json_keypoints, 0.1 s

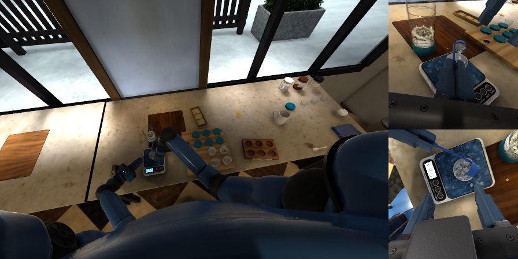R 460 139 159, 8 42 -91, 98 -17 0, 66. L 447 251 119, 71 -64 -29, -67 -74 -2, 6. Base. Head -10 57. Camera 98 -13 922, 53 -10 -84, -18 -98 0
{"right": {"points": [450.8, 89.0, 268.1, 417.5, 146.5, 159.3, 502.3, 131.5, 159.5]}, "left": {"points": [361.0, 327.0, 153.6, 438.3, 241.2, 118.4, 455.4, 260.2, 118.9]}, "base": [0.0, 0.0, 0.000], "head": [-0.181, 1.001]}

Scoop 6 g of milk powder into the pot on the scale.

{"right": {"points": [451.0, 89.2, 268.0, 417.7, 146.7, 159.2, 502.6, 131.6, 159.4]}, "left": {"points": [373.7, 319.3, 188.6, 448.3, 240.6, 136.0, 461.7, 255.4, 136.8]}, "head": [-0.181, 1.000]}
